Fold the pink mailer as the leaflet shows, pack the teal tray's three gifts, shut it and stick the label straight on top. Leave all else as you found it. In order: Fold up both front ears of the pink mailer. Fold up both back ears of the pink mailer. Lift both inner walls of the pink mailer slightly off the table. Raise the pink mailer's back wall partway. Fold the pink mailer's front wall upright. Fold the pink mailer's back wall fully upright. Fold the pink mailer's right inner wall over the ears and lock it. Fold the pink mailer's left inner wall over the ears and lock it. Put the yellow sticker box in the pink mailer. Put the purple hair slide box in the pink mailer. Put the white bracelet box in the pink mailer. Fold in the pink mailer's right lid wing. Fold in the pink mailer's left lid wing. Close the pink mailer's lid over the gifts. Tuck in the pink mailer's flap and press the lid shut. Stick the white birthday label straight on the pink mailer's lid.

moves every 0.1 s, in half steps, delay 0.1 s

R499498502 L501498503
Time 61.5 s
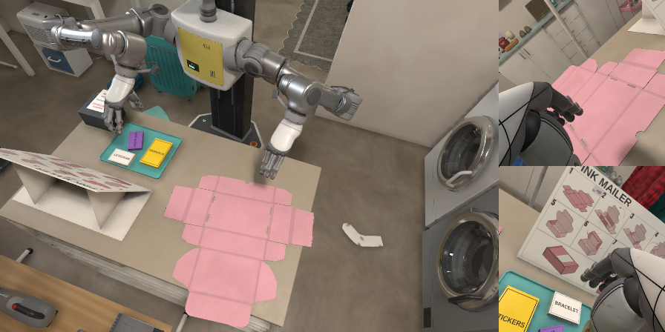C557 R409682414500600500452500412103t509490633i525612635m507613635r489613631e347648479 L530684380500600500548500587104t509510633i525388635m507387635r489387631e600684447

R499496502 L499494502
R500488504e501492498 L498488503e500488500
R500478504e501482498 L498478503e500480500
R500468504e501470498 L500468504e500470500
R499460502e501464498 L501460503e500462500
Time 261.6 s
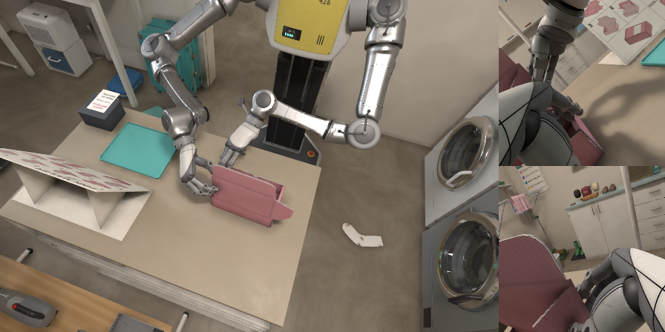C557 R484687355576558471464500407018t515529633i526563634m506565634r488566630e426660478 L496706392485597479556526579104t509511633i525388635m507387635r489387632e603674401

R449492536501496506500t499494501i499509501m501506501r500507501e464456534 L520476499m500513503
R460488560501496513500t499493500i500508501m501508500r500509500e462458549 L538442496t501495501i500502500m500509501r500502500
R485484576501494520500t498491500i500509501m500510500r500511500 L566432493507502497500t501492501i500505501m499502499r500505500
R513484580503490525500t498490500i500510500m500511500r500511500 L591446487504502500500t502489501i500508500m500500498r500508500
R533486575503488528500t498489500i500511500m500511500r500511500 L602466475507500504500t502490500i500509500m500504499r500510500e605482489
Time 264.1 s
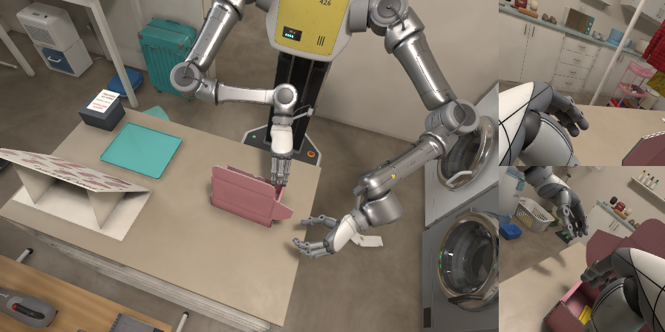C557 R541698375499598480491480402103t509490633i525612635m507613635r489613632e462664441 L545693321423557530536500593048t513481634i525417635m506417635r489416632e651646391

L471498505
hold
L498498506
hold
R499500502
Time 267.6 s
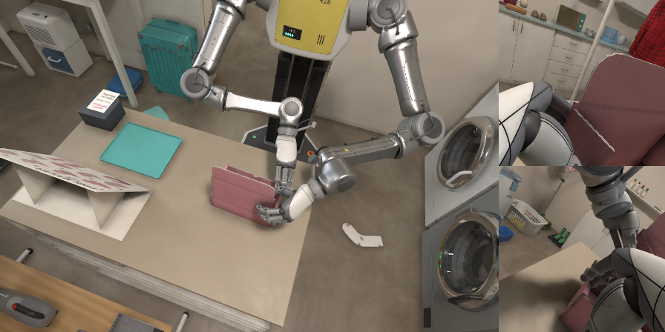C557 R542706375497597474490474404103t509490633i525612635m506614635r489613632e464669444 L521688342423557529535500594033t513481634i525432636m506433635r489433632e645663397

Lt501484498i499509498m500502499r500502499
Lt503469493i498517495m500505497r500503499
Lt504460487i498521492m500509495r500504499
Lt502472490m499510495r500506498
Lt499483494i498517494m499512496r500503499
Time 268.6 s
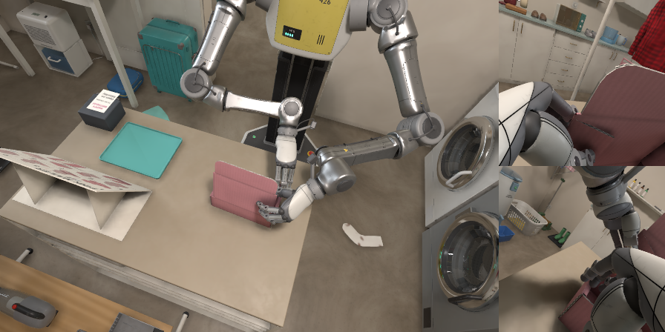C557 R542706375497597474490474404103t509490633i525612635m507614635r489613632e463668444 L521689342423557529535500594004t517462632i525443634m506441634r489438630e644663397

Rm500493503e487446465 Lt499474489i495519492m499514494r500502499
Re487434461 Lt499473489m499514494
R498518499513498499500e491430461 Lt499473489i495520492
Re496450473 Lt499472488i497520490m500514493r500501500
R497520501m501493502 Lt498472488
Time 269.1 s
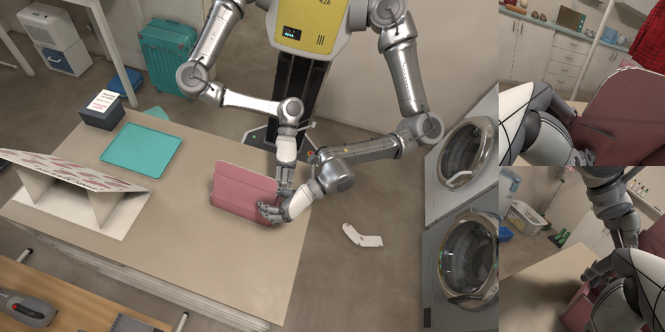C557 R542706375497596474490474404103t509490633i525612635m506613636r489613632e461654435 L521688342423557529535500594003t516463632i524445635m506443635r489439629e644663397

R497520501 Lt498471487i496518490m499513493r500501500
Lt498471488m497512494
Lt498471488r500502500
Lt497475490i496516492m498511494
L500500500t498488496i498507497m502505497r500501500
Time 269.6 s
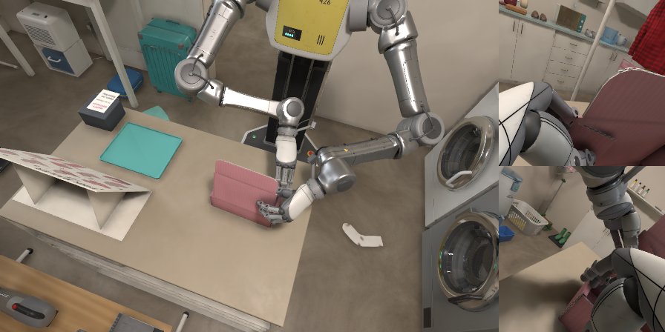C557 R542706375497597474490474404103t509490633i525612635m506613635r489613632e461653435 L521688342423557529535500594003t516463633i525446634m505443635r489440630e644663397

Rm501493503 L501498498t500500499i499500500m502500500r500499500
L504496498t500500499i498499500m501499500
L508496498t500499500i499500500
L511496498t500499500r500499500
L515498495t500499500i499500499m500500499r500498500
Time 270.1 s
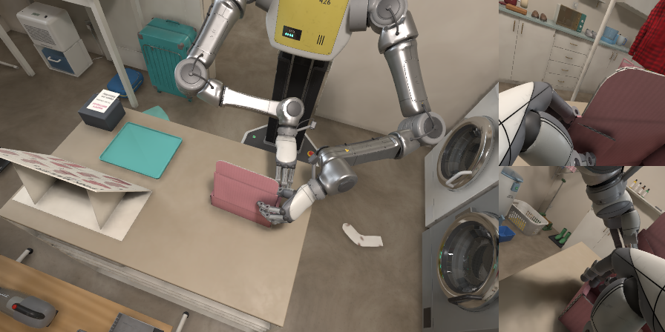C557 R543706375497597474491474404103t509490633i525612635m507613635r489613632e461653435 L522688341423557529535500594008t516466633i525443635m508441635r489439630e646662397

L523500493t500503500i500496499m500496499r500495500e519480496
L534500491t500501500i500493499m500495499r500497500
L545498481t499504500i500490499m500491499r500495501
Ri500501500m499492502 L549498472t499504501i499491500m499492500r500495501
R492492502511496498500t501504501i500498501m499493501r500496500 L547482475498500496500t499506501i500492501m498492501r500492501
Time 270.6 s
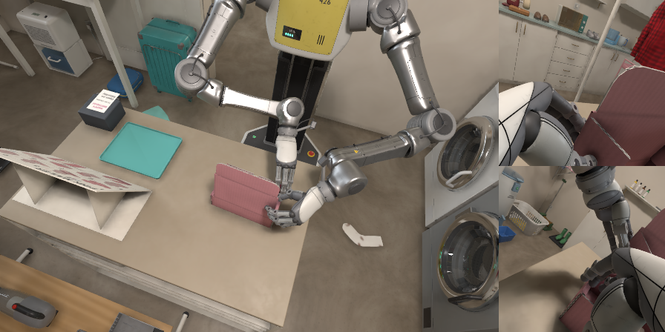C557 R543706375497597474491474404103t509490633i525612635m507613635r489613632e461653435 L530687338423557529535500594020t515470633i525433634m509433634r489433631e653655396

R487456506509490496500t501507501i500494501m500491500r500493500e469456497 L542460486494500491500t499507501i500493501m498493501r500490500
R476444511505480496500t502510501i500490501m500489500r500490500 L527446498491500485500t499509500i500492500m499493500r500489500
R467460519499468497500t502510500i500490500m500491499r500490500 L510444506488498478500t498510500i500491500m500491500r500489500
R457486522497462498500t502510500i500490500m500490500r500490500 L496448510485498476500t498511500i500490500m500490500r500489500
R455496519496462495500t502510500i500490500m500490500r500490500 L491452506485498476500t498511500i500489500m500489500r500489500
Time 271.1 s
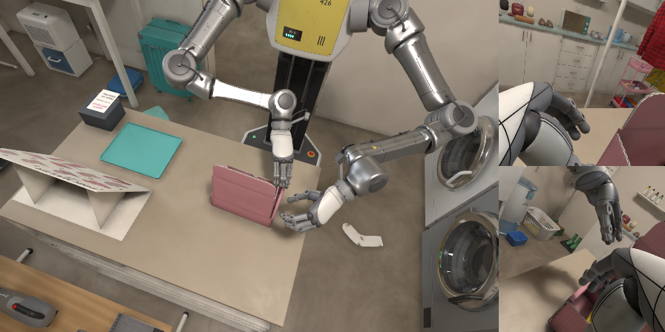C557 R537698377503597476507476403082t511502634i525601636m507600635r489600632e447644440 L538678335430568523534503594046t513482634i525420635m507420635r489417631e658646394

R454500516494462494500t501504500i500492500m500495500r500496500 L495456504485496476500t498511500i500489500m500489500r500489500
R457498515494460494500t501503500i500498500m500496500r500496500e431472556 L496456502485496476500t498511499i500489500m500489500r500489500
R458498518493460496500t500499500i500502500m500499500e438466553 L494458506485498476500t498511499i500489500m500489500r500489500
R458498518493462496500t500508500i500497500m500497500e446468551 L492460509485498476500t498509500i500490500m500491500r500491500
R456498517496462495500t500501500i500499500m500499500e454474549 L488470511486498474500t499505500m500494500r500495500
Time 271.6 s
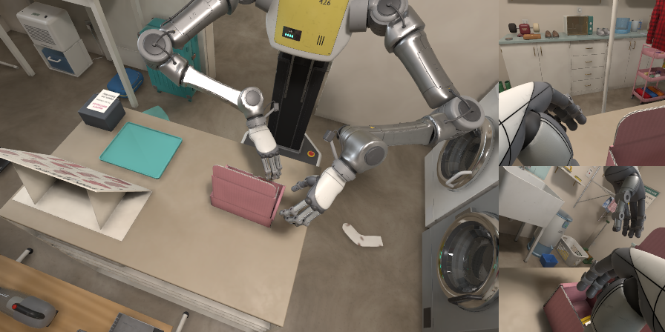C557 R527697380515595474539470413068t512509634i525594636m507592636r489592632e430636454 L538667335447584511533509594081t510499633i525403635m507402635r488400631e654637389

R456498517496460495500t500502500i500501500m500499500e457474549 L480480516486498474500t500501500r500499500
R455498514494460494500t500498500i500500499m500501500e466478542 L475486520485498476500t500498500
R457498515493462496500 L472492525485498476500t500498500
R459498516493462496500i500498500 L472498525485498476500t500498500
R459498516496462495500 L471500527485498476500e446484480
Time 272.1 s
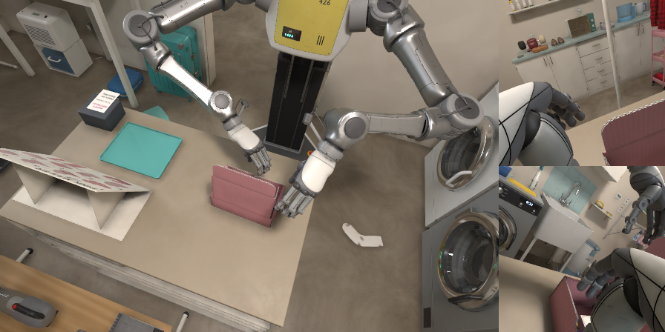C557 R516697384527593476565464433064t512511634i525592635m507591636r489592632e421630465 L533664339467594497533514593087t510501634i525398635m507398635r488397631e644633384

R457500515496462495500 L471500527485498476500
R458500514495462497500 L471498527485496476500
R449504517495462497500 L462500530486496477500
R436512523495464497500 L451504535488498478500
R420526529497476498500 L439508539493500486500
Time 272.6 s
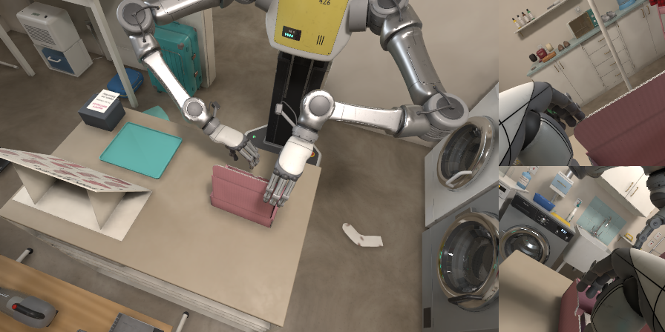C557 R504697389537591483582459461064t512511634i525591636m507591636r489592632e418625469 L525664345487598483534520592086t510500634i525398635m507398635r488397631e627630380

R414538535 L434508541495500492500e421504494
R435532527500496500500 L450506530e444504498
R473514513 Le472498499
R499502502502500501500
hold
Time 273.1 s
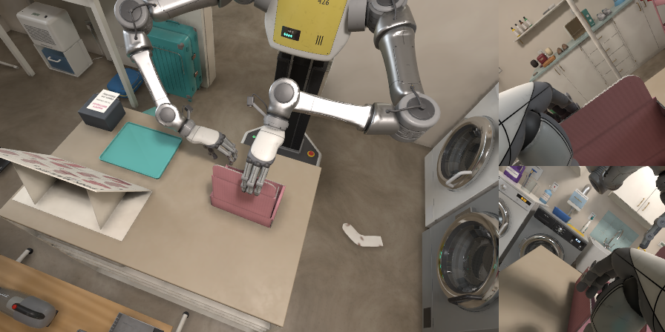C557 R489703394540590485585457468064t512511634i525591636m507591636r489592632e415626475 L513666352493598480535521591086t510500634i525398635m507398635r488397631e615630379

hold
hold
R501498503
L503498502
R503496502
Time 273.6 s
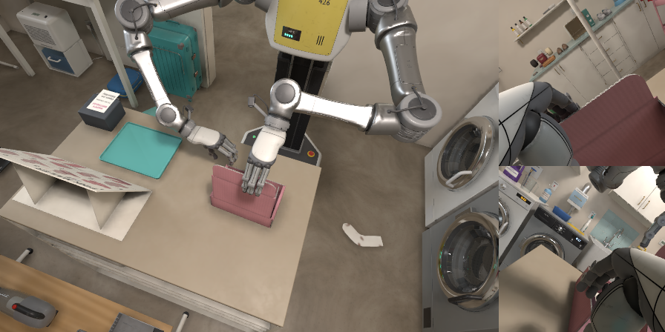C557 R489704394540591485585458468064t512511634i525591636m507591636r489592632e415626475 L513666351493598481535521591086t510500634i525398635m507398635r488397631e615630379

hold
hold
hold
R503512499
R505526496 L504498505
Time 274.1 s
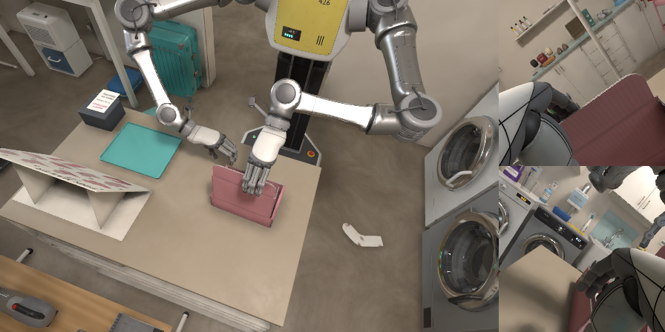C557 R489703394540591485585458468064t512511634i525591636m507591636r489592632e415627475 L514666351493598481535521591086t510500634i525398635m507398635r488397631e616630379

R504528498 L512500522
R503520499 L519500541
R502512501 L526506559
L530518569t500501500i500499500m500499500r500499500
L530532572506500499500t500503500i500497500m500497500r500498500e512528508
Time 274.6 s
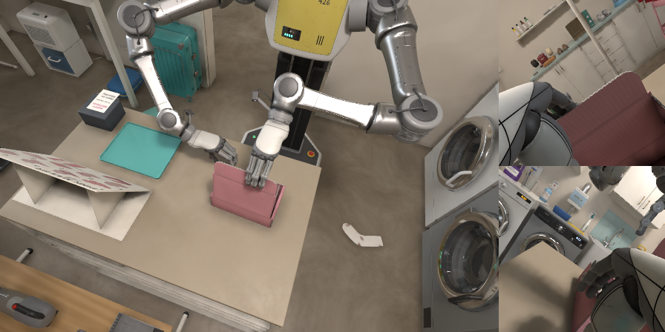C557 R489708394540590484584457468064t512511634i525591636m507591636r489594631e416631474 L517667361492598480535521591086t510500634i525398635m507398635r488397631e619634380

Rr499497500 L530542572509500496500t500501500i500499500m500499500r500499500e509528508
Rr499496500 L527550565513500494500t499504500i500496500m500497500r500497500e506530509
R503504502 L522548555516500494500m500497500r500497500e502528508
R497488505 L515530533512500496500
R485470505t500498500i500502500m500502500r499498501 L506516516507500497500t500501500i500499501m499499501r500498500
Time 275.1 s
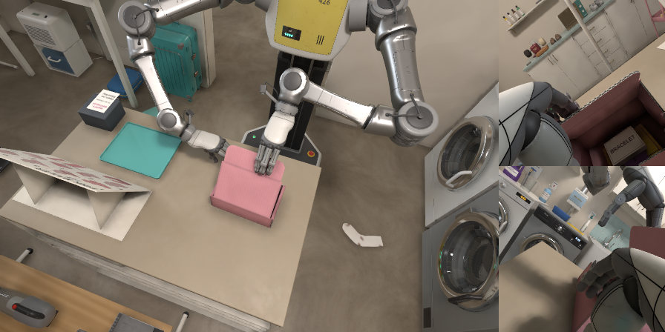C557 R489708394541590484584456468064t512511634i525591636m507591636r489594630e416631474 L523677376495599488535513593096t510504634i525392635m507392635r488393631e620640382

R458456502506500506500t499494500i500506500m500506500r500504501 L506524516513500494500t499504500i500498501m499496501r500495500
R438454493508502510500t499491500i500509500m500509500r500510500 L510542525523500491500t499505499i500496499m499494500r500494500
R443460456515504514500t498489500i500510500m500510500r501512500 L510548518525500490500i500497498m500495500
R462472419520506520500t498489500i500511500m500511500r501512500 L504546505524500492500
R479480396524506525500t498490499m500511500r500511500 L499544487521500492500i500495498m501501500
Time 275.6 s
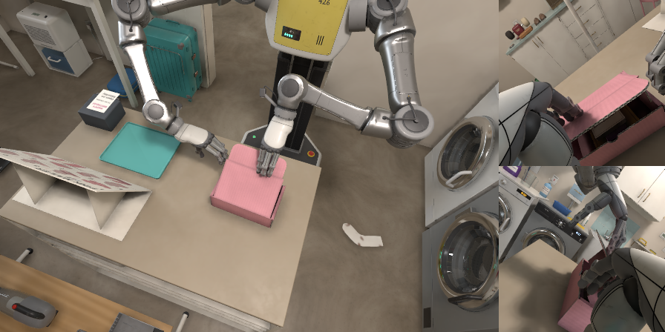C557 R478699391534593489586464464082t511502634i525600636m507600636r488600631e415619473 L525686382501600502535498594104t509509633i525390635m506385635r488387631e621644383

R482480391524506525500t499492499i500506500m500509500r500509500 L496542476518500495500m500503500e494504501
R482480394524506525500i500505499 L494538472e494504501
R487480397522508526500 L491536470499500502500i501496498
R512480403518506524500 L488532466490500505500i500498499
R540484412514504519500 L488526466484500506500
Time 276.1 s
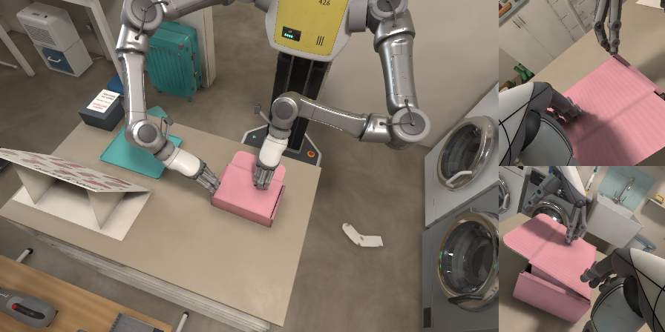C557 R471695362512599511588494453103t509490633i525612635m507612636r489613632e438610440 L523697375504599512535487593104t509510633i525390635m506388635r488387631e619647384

R574492433510502511500 L494516480487500506500m501499500
R596496454 L500506493493500503500
R604500467 Li501496499m501498500
R602502470 Lm500497500
R594516479
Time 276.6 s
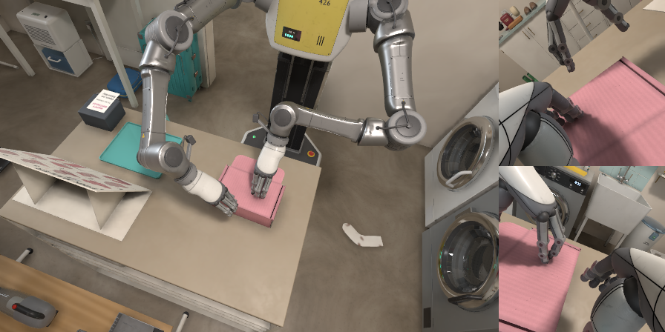C557 R491693347506598517588503452103t509490633i525612635m507612636r489613632e457612426 L522700371502600505536495593104t509510633i525390636m507389635r488387631e619649385

R580528490
R549524498
Lm499498500
hold
hold
